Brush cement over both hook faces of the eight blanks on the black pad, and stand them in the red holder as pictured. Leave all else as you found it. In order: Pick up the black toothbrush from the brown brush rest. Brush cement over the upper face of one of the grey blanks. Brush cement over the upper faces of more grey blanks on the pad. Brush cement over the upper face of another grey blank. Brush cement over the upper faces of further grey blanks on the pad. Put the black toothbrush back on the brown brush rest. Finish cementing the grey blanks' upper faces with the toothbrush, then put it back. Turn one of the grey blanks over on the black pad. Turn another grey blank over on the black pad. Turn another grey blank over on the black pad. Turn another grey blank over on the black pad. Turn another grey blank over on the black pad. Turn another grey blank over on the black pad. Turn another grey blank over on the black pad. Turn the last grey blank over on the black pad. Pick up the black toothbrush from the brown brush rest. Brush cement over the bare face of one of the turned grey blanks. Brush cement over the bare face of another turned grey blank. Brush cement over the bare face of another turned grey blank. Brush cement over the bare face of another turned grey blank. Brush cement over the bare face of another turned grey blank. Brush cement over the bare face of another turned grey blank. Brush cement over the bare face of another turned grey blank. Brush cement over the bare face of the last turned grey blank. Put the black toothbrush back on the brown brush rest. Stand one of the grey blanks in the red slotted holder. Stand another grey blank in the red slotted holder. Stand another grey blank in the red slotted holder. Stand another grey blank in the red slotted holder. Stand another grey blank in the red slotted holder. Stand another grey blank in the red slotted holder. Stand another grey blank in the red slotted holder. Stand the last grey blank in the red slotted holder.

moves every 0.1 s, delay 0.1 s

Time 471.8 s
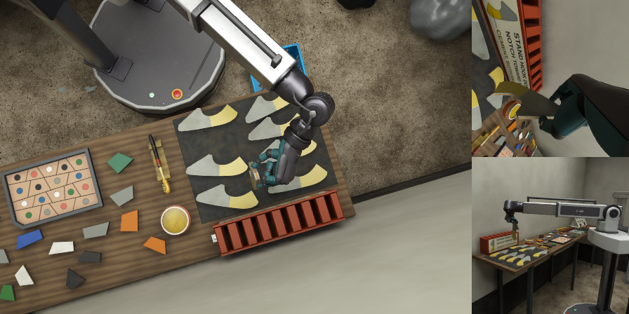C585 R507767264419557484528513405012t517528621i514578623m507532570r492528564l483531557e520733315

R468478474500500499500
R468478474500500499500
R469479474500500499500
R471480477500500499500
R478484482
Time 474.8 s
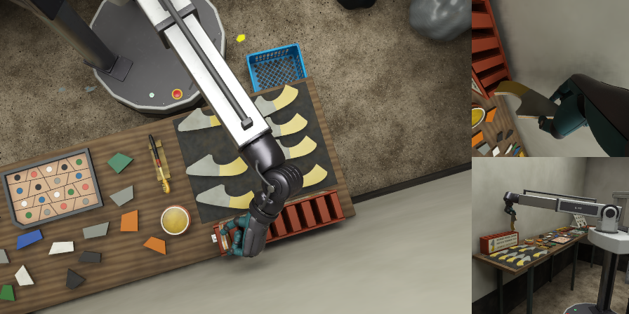C585 R492758227421559483533517407012t518528622i514578623m507532570r492528564l483531557e507723281

R501500501501500499500
R501501502502501499500
R500507501
R501512499
R501509499
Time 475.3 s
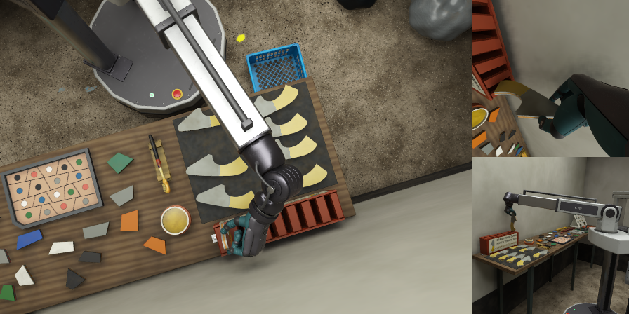C585 R492760227421560485532519407012t517528622i514578623m507532570r492528564l483531557e507724280

Rt501511497
hold
hold
R501497499t503512497
R501490500
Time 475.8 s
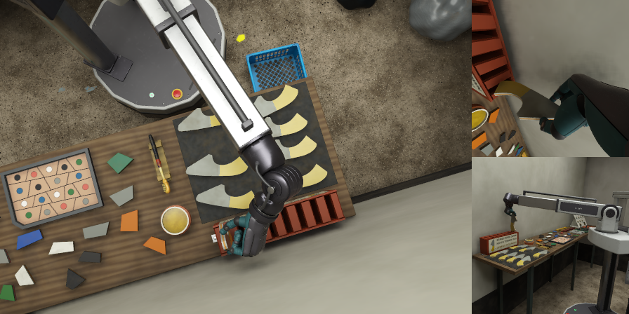C585 R492760227421560484532518407013t515527622i514577623m507532570r492528564l483531557e507725280

R500491500t502514496
hold
hold
hold
R501500500499500502500
